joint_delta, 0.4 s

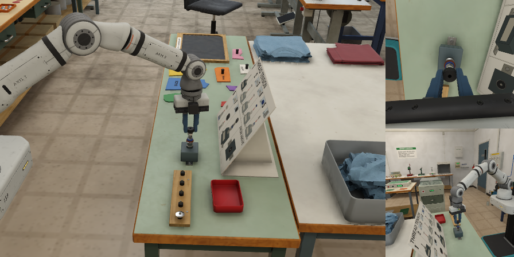R joints -27 54 65 0 61 -75, 673 310 116, 0 0 -100, 98 21 0, 23. Torso joints 514. Base. Camera 682 -992 877, 0 86 -50, 100 2 3

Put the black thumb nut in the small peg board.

R499501497499503219477
